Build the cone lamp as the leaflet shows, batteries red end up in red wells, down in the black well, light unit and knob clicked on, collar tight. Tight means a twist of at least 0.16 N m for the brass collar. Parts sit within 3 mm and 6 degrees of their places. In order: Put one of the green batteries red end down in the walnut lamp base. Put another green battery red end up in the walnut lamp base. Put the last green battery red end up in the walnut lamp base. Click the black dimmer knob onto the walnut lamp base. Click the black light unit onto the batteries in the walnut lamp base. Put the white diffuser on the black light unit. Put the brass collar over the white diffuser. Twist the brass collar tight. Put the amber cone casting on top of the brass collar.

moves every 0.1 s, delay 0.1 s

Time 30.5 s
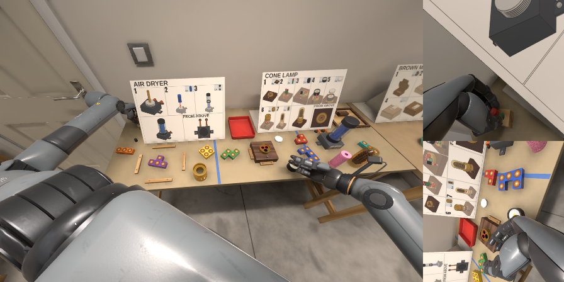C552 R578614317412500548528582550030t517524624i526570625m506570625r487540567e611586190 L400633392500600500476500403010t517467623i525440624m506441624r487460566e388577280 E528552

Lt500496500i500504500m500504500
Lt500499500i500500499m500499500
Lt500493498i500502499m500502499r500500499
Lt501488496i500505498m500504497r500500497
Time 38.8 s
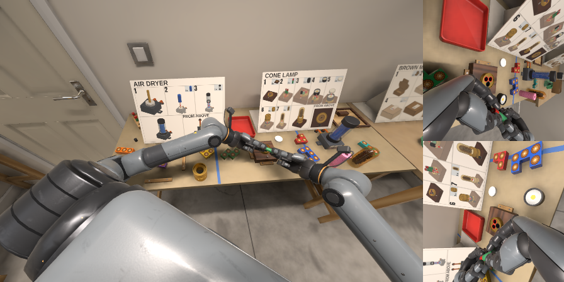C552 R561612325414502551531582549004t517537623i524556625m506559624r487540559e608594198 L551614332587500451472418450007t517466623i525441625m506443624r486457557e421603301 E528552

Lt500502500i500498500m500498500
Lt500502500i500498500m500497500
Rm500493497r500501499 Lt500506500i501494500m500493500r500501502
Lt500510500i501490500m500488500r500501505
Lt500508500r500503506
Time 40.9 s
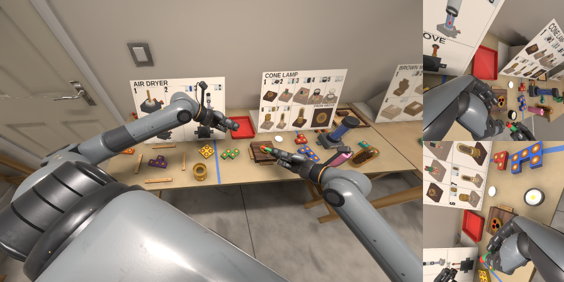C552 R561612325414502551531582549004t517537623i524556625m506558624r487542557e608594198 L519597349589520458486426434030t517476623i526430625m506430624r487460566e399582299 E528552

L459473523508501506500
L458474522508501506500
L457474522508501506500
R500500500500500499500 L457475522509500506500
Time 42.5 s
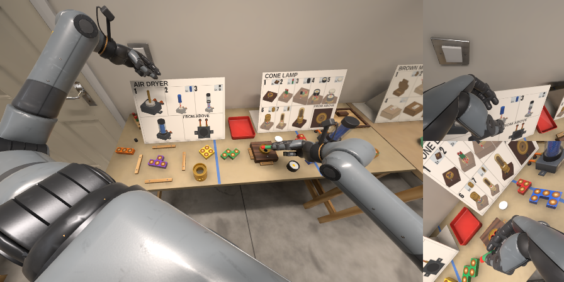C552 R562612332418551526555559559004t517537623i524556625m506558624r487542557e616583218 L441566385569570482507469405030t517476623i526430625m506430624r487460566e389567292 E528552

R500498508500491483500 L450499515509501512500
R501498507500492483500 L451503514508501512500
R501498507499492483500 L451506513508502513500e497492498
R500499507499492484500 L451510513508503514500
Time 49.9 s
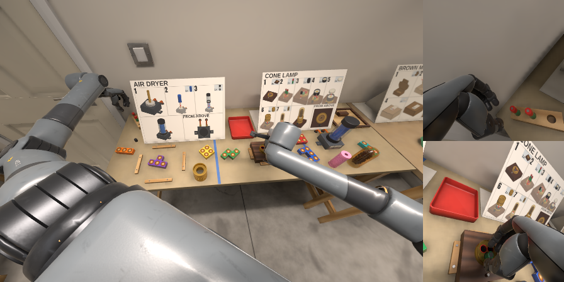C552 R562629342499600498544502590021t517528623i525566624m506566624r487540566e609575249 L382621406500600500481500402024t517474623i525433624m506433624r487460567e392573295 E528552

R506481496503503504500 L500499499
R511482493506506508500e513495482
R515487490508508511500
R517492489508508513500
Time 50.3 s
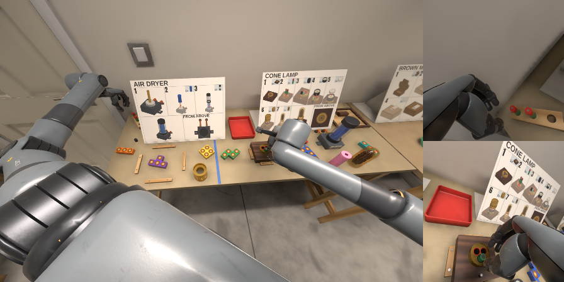C552 R565621341491599505550500587021t517528623i525566624m506566624r487540567e614573242 L382621405500600500481500402024t517474623i525433624m506433624r487460567e392573295 E528552

R517496488509509513500
R517497488509509513500
R517499488509509513500
R517499488509510513500
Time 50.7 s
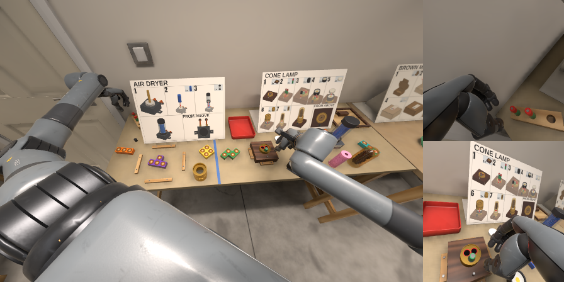C552 R572619336473594520561500579021t517528623i525566624m506566624r487540567e618576227 L382621406500600500481500402024t517474623i525433624m506433624r487460567e392573295 E528552

R518500487509510513500
R518501486509510512500
R519502485508511511500e501502467
R520503484508513511500e499502467
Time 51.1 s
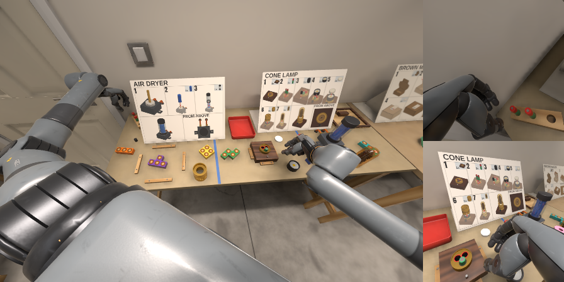C552 R579619331461584537572503569021t517528623i525566624m506566624r487540567e619578212 L382621406500600500481500402024t517474623i525433624m506433624r487460567e392573295 E528552

R522505482507514510500e497503467
R522508479506515508500
R523511477505516506500 L504503500
R524514476503517505500 L512509501
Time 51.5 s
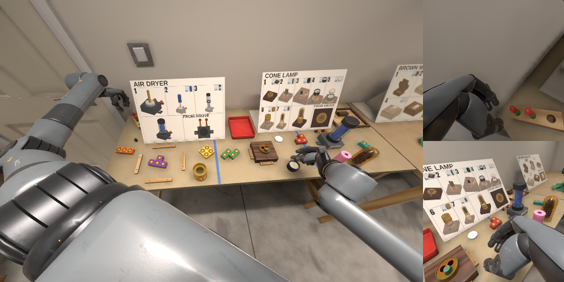C552 R588621324460574554585507553021t517528623i525566624m506566624r487540567e617580198 L382621406500600500481500402024t517474623i525433624m506433624r487460567e392573295 E528552

R521518478502515504500 L516517502
R516522483502512502500e491509483 L515523502
R510522490501508501500 L511523501
R505517496 L506519500
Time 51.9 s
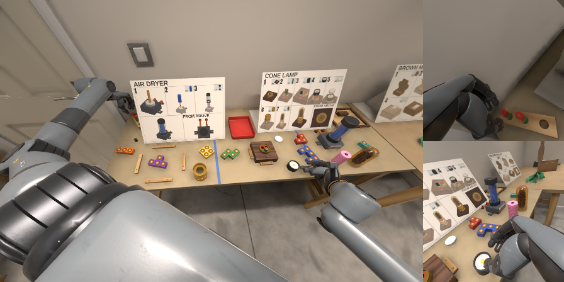C552 R596629316468571563593510535021t517528623i525565624m506566624r487540567e613584190 L388629406500600500481500402024t517474623i525433624m506433624r487460567e394577295 E528552

R501511499500501500500 L502512500
hold
hold
hold
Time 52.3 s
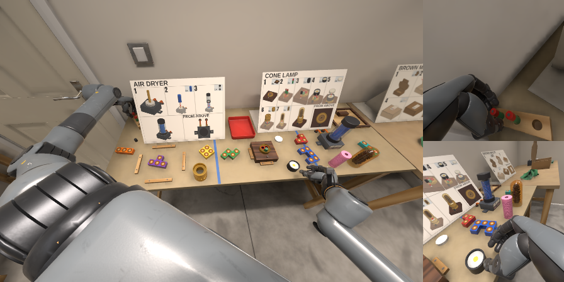C552 R597632315469570564594510533021t517528623i525565624m506566624r487540567e612585190 L389633406500600500481500402024t517474623i525433624m506433624r487460567e395579295 E528552

Lt500495500i500504500m500504500
hold
L500499500i500504500m500504500
Lt500496500i500505500m500504500
Lt500496500m500504500
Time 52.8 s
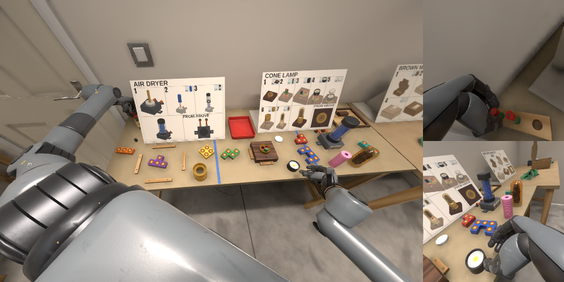C552 R597632315469570564594510533021t517528623i525565624m506566624r487540567e612585190 L389633406500600500481500402015t517469623i525437625m506437624r487460567e395579295 E528552

Li500505500m500504500
Lt500496500i500505500m500504500
Lt500496500i500505500m500504500
Lt500501500i500500499m500504500
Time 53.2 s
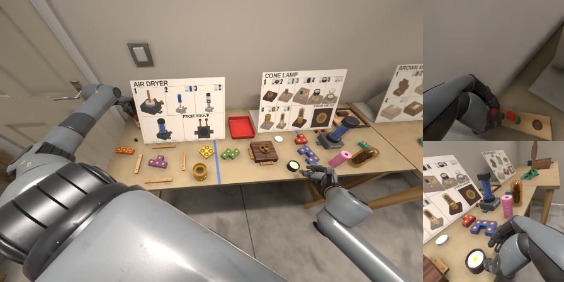C552 R597632315469570564594510533021t517528623i525566624m506566624r487540567e612585190 L389633406500600500481500402008t517466624i525442625m506441624r487460567e395579295 E528552

Lt500496499i500502499m500501500
Lt501490496i500505498m500503498r500500498
Lt501487496i500506499r500500497
hold
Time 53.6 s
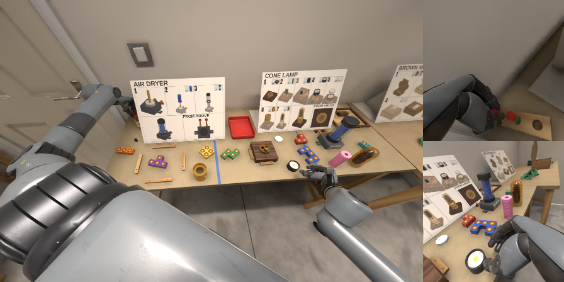C552 R597632315469570564594510533021t517528623i525565624m506566624r487540567e612585190 L389633406500600500481500402006t517465623i524443625m506442624r487460566e395579295 E528552

Li499506498m500505498r500500497
Lr500500497
Lr500500497
hold
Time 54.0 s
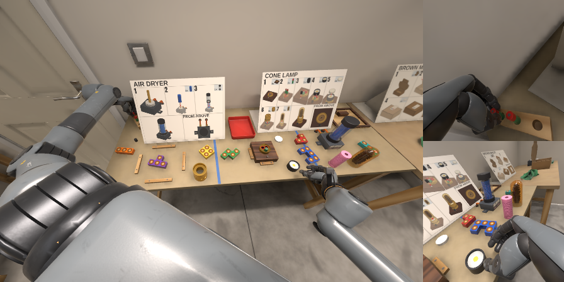C552 R597632315469570564594510533021t517528623i525566624m506566624r487540567e612585190 L389633406500600500481500402005t516464623i524443625m506442624r487460562e395579295 E528552

Lr500500497
hold
hold
Lt502490497r500499498
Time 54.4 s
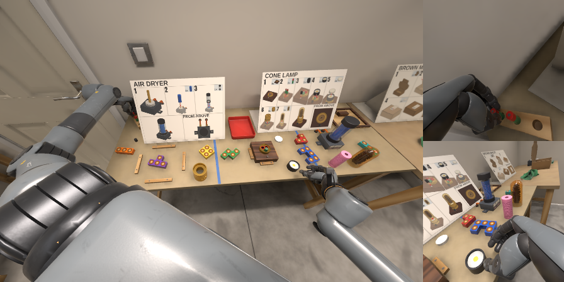C552 R597632315469570564594510533021t517528623i525565624m506566624r487540567e612585190 L389633406500600500481500402005t516464623i524443625m506442624r487460559e395579295 E528552

hold
hold
Rt500499501i500502501m500499500 Lr500499499
Rt500490502i501512503m500493496
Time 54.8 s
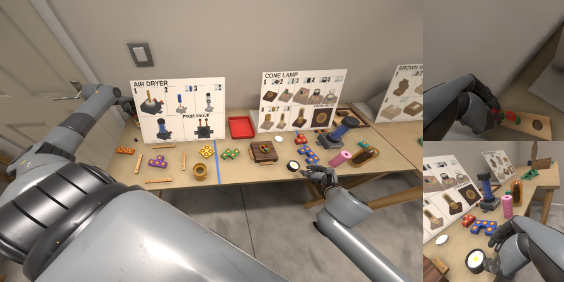C552 R597632315469570564594510533021t517528623i525566625m506566624r487540567e612585190 L389633406500600500481500402005t517464623i524443625m506442624r487459557e395579295 E528552

Rt500476502i503526502m500482478
Rt500467499i503534499m500480462
Rt500468496i503528496m500486461
Rt500479496m500495475
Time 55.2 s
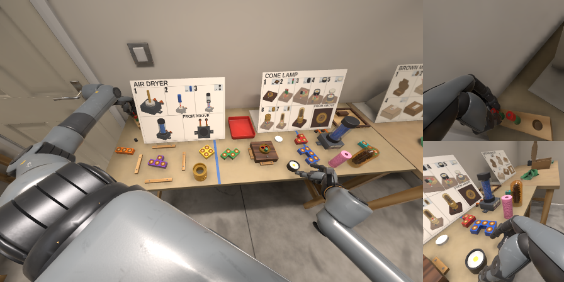C552 R597632315469570564594510533058t517498624i528600625m506545589r487540567e612585190 L389633406500600500481500402005t517464623i524443625m506442624r487458557e395579295 E528552

Rm500498490
Rm500499494
Rm500500496
hold
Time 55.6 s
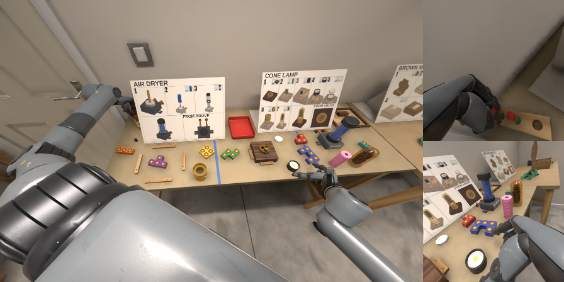C552 R597632315469570564594510533068t516487622i529601625m506543576r487540567e612585190 L389633406500600500481500402005t517464623i524443625m506442624r487458557e395579295 E528552

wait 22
Rt500507502i500501500 L500494500t501491497m500506497r500499499
Rt500514502i499495500 L500486500
R500500499t500518502i499490500 L500475499
Ri499489500 L500468494499501498500
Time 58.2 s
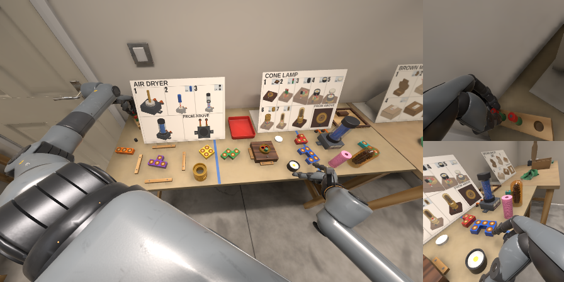C552 R597632315469570564594510533058t517496624i528598626m506543575r487540567e612585190 L389629406500600500481500402005t517465623i524443625m506443624r486457556e393576294 E528552

Rt500503500i499491500 L498466480498504493500
Rt500502500i500496500 L497469464497507488500t501489497
Rt500502500i500501500 L500473454496508485500t501488496i500506498m500506497
Rt501509500i500497500m500500498r500500499 L505476451495508483500t501486496i499507498m500507497
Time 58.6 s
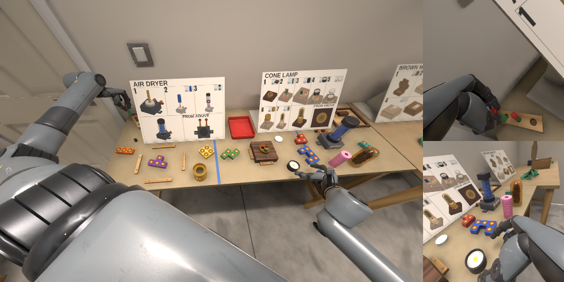C552 R597632315469570564594511533045t517504624i527588625m506543575r487540567e612585190 L389615395511599497475500403005t517464623i524443625m506443624r486457556e388574284 E528552

Rt500498500i500501500m500500499r500499500 L512480452494507483500t501486495
Rt500502500i499494500m500500499r500500499 L520484454494506483500i499508497
Rt500496500i500500499m500500501r500500501 L529488457494505484500e498509471
Rt500504500i500497500m500501500r500501500 L536491461494504485500e500510472
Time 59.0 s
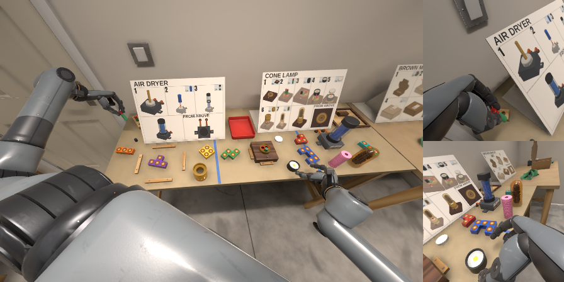C552 R597632315469570564594510533041t517507624i527586625m506543574r487540566e612585190 L396607375533594488466500406004t516464623i524444625m506443624r486457556e386578271 E528552

Rt500510500i499492500m500500497r500500498 L542495467494503487500e502512475
Rt500499499i500501500m500501500r500500501 L547499473495502488500e504513478
Rm500500501r500500501 L550502479495502489500
L553505483496502491500
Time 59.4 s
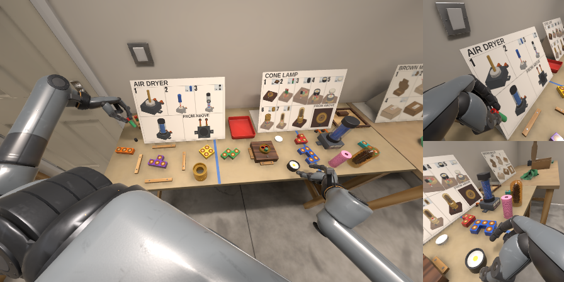C552 R597632315469570564594510533036t517511624i527583625m506544573r487540566e612585190 L414605362548585481463500407004t516464623i524444624m506443624r486457556e388583262 E528552

L554506487497502493500
Ri500501500 L554506491497502494500
L555507494498503494500
L555507496498503495500
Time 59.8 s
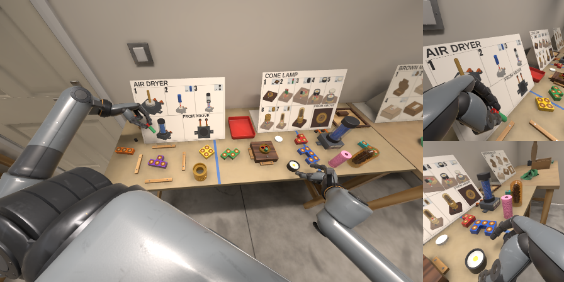C552 R597632315469570564594510533043t517506623i527587625m506544575r487541567e612585190 L438607356556579475460499409004t516464623i524444624m506443624r486457556e390587260 E528552

L555506497499503497500e502503510
L556505497499504498500
L556505496500504499500
L556504497501504500500
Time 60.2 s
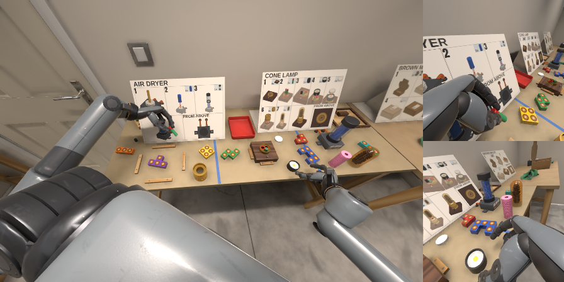C552 R597632315469570564594510533043t517506623i527587625m506544575r487541567e612585190 L462610355558576470454499411004t516464623i524444624m506443624r486457556e391589266 E528552

L555502497501504501500
L556501496502505503500
L556500495503505504500
L556499494504505506500
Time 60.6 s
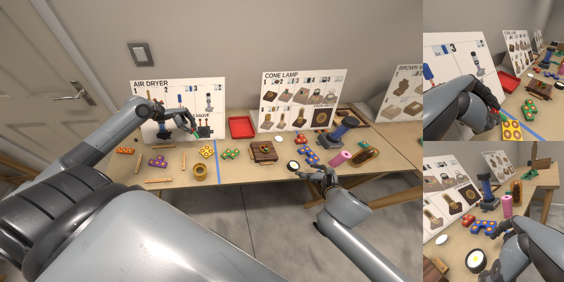C552 R597632315469570564594510533043t517506623i527587625m506544575r487541567e612585190 L486611352553578467448499415004t516464623i524444624m506443624r486457556e394589279 E528552

L556499493505504507500
L556499493507503508500t503486496m500508496
L557499493508503510500
L557499493508502511500
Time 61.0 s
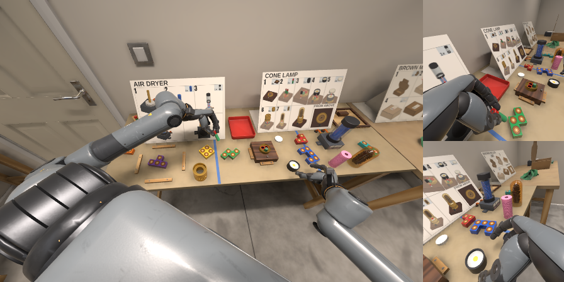C552 R597632315469570564594510533043t517506623i527587625m506544575r487541567e612585190 L509611349542586470443499418004t517464623i524444624m506443624r486457556e403589298 E528552

L557500494509501512500
L558502494510500512500
L558503495510499513500
L557504495510498514500
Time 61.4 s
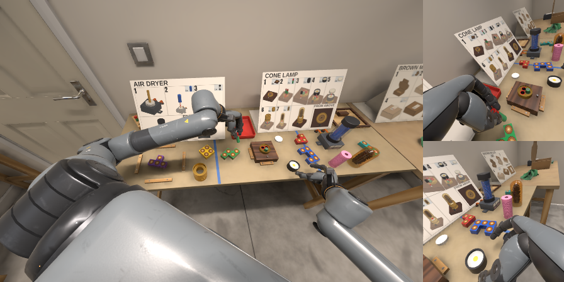C552 R597632315469570564594510533043t517506623i527587625m506544575r487541567e612585190 L533612347525595481441499419004t517464623i524444625m506443624r486457556e426593316 E528552

L555505496510497514500
L550507496510497513500
L540508497508497511500
L528508499506497508500
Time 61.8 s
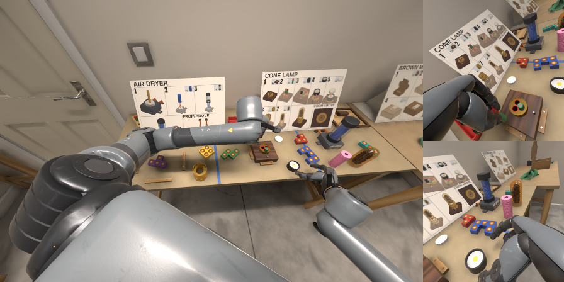C552 R597632315469570564594510533043t517506623i527587625m506544575r487541567e612585190 L555615345505600496445499417004t517464623i524444625m506443624r486457556e453592324 E528552

L515509500503498504500
L505510501501499501500
L500507501
hold
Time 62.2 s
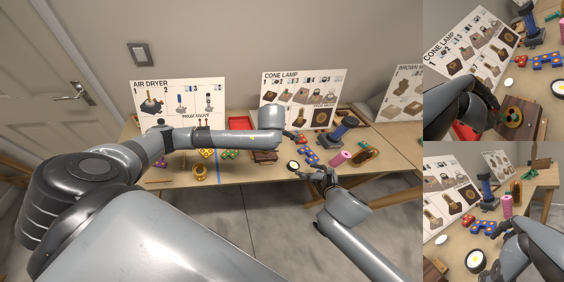C552 R597632315469570564594510533043t517506623i527587625m506544575r487541567e612585190 L560619346499600500447499415004t517464623i524444625m506443624r486457556e459592324 E528552

L500500499
hold
hold
L501501500500500499500t501486495
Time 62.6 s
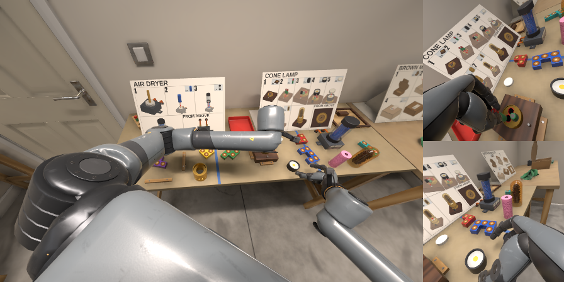C552 R597632315469570564594510533043t517506623i527587625m506544575r487541567e612585190 L560619345500600500447499415004t517464623i524444625m506443624r486457556e459592324 E528552

L503502501499500499500
L503503500499500499500
L502504500t501488496i500506498m500506497
L500505500t500491497i500505498m500505498
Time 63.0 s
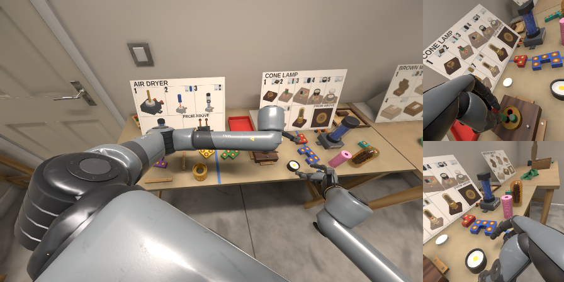C552 R597632315469570564594510533043t517506623i527587625m506544575r487541567e612585190 L562620346501600499447499415004t517464623i524444625m506443624r486457556e459593323 E528552

L499506500
L499506500
L500506500t501490497
L500505499
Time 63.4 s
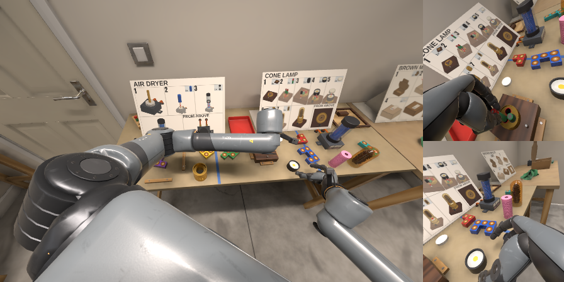C552 R597632315469570564594510533043t517506623i527587625m506544575r487541567e612585190 L561623346501600499447500415005t516465623i524443624m506443624r486457556e459593323 E528552

L500505499
L500505500
L500505500
L500505500
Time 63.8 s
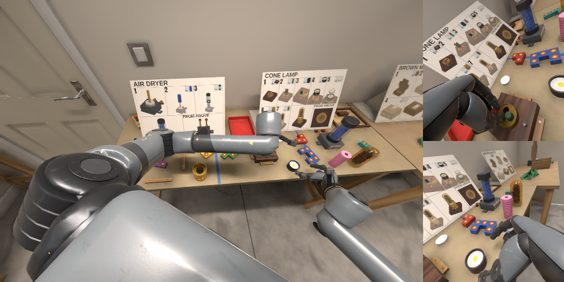C552 R597632315469570564594510533043t517506623i527587625m506544575r487541567e612585190 L561625346501600499447499415005t517465623i524443624m506443624r486457556e458594322 E528552

L500506500
L500506500
L500505500
L500505500
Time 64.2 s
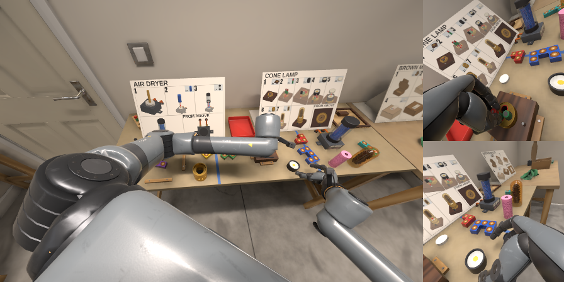C552 R597632315469570564594510533043t517506623i527587625m506544575r487541567e612585190 L562628346501600499447499415005t517465623i524443624m506443624r486457556e458595322 E528552

L500506500
L499506500
L499505500
L500503500
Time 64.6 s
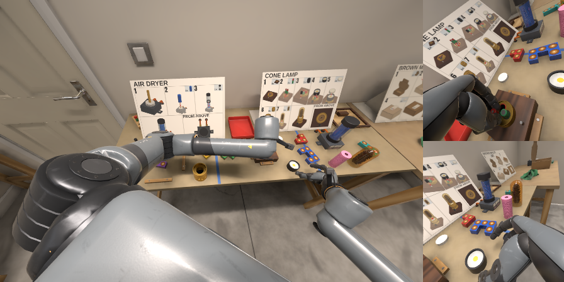C552 R597632315469570564594510533043t517506623i527587625m506544575r487541567e612585190 L561630346501600499447499415005t517465623i524443624m506443624r486457556e458596321 E528552

hold
hold
hold
hold
hold
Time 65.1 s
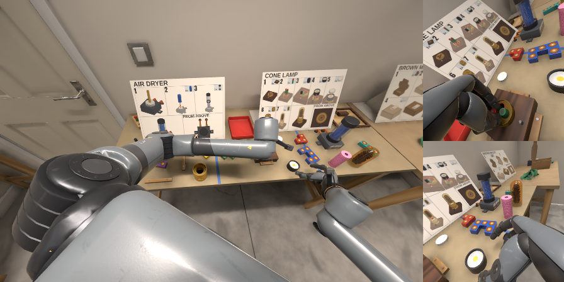C552 R597632315469570564594510533043t517506623i527587625m506544575r487541567e612585190 L562631346501600499447499415005t517465623i524443624m506443624r486457556e458596321 E528552

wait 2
Lt501495499i500502500m500503499
Lt500499500i500501500m500501500
L500499500t500501500i500499500m500499500
Lt500502500i500498500m500498500
Lt500502500i500497500m500497500
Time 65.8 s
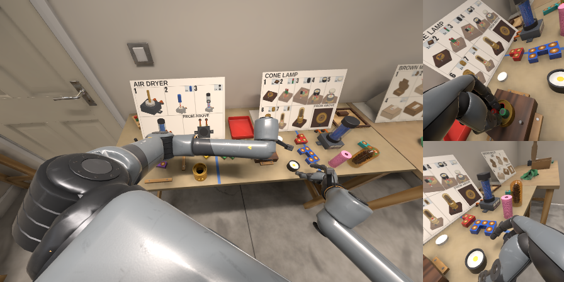C552 R597632315469570564594510533043t517506623i527587625m506544575r487541567e612585190 L562630346501600499447499415008t517466624i524442625m506442624r486457556e458596321 E528552

Lt500503500i500497500m500497500
Lt500508500i501491500m500492500r500501504
Lt500509500i501490500m500491500r500501505
Lm500492500r500500506
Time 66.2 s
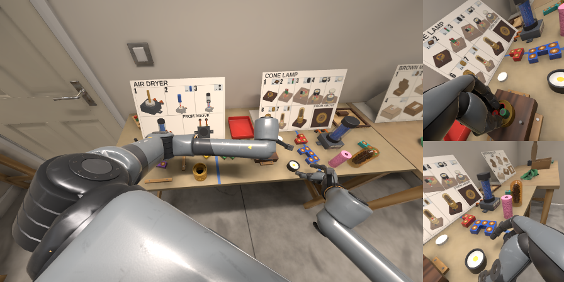C552 R597632315469570564594510533043t517506623i527587625m506544575r487541567e612585190 L562630346501600499447500415019t517471624i525436625m506436624r487458558e458596321 E528552

Lr500501506
Lr500501505
hold
Lr500501502
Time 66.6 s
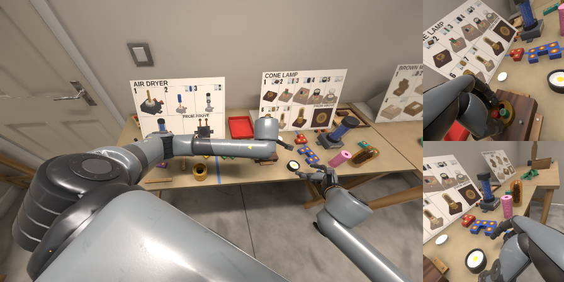C552 R597632315469570564594510533043t517506623i527587625m506544575r487541567e612585190 L562630346501600499447499415030t516477624i526430625m506430624r487459565e458596321 E528552

L500499500
L499493500
L499483500
L488478501498501497500
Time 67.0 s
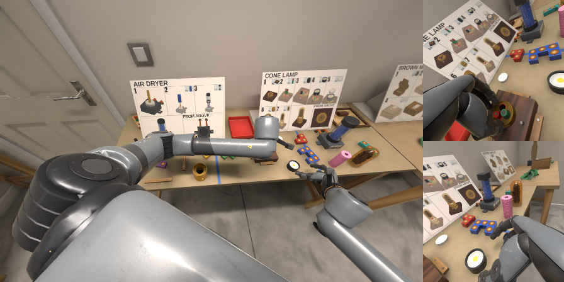C552 R597632315469570564594510533043t517506623i527587625m506544575r487541567e612585190 L561627346501600499447500415030t516477624i526430625m506430624r487460566e458595322 E528552

L469478502495504492500e459497500
L453481504492505489500e439497494
R498499501 L445483507491504487500e432495486
L443486508490503487500e431492480
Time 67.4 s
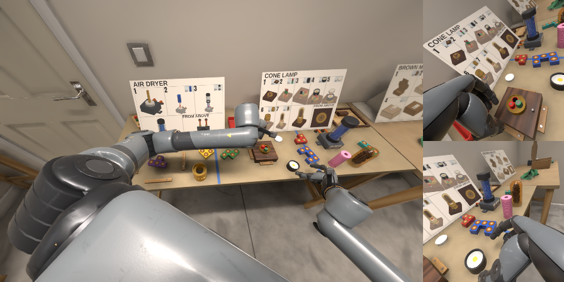C552 R597632315469570564594510533043t517506623i527587625m506544575r487541567e612585190 L545619347516598489442500418030t516477624i526430625m506430624r487460566e436594319 E528552

L444488507491501487500
R501500499 L446489508491500488500
L445490509491499489500
L445491509492497490500
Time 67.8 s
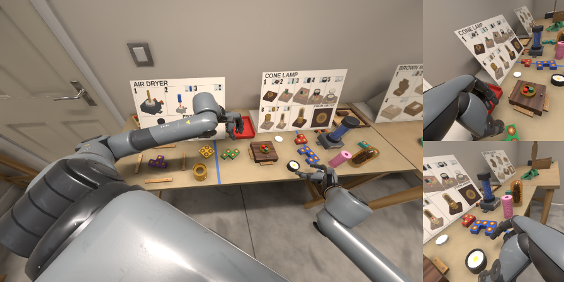C552 R597632315469570564594511533043t517506623i527587625m506544575r487541567e612585190 L522613350533591476442500419030t516477624i526430625m506430624r487460566e409587307 E528552

R500500500 L444493510493495490500
L444494510495494491500
L445494509496493493500
L445495508496493495500
